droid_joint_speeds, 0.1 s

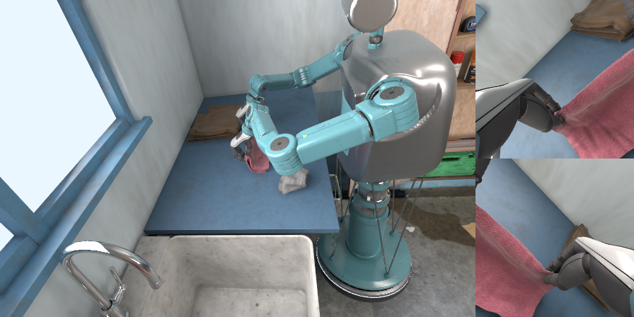R joints 51 37 -46 103 37 -86 42, 529 -207 922, -13 0 -99, 99 4 -13, 1, tips 15 34 125, 22 50 126, 4 50 125. L joints 78 14 -85 90 44 -84 79, 522 15 922, -13 0 -99, -99 -4 13, 0, tips 15 -34 125, 21 -51 126, 3 -48 125. Torso joints 327. Base. Camera 316 922 1634, 20 -77 -61, -98 -12 -17

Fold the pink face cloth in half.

[0.02, -0.13, -0.04, -0.36, 0.01, 0.15, -0.14, 1.00, 0.000, 0.000, 0.000, 0.000, 0.000, 0.000, 0.000, 0.000, 0.000, -0.08, -0.10, -0.01, -0.37, 0.01, 0.20, -0.18, 1.00, 0.000, 0.000, 0.000, 0.000, 0.000, 0.000, 0.000, 0.000, 0.000, 0.000, 0.000, 0.000, 0.00]
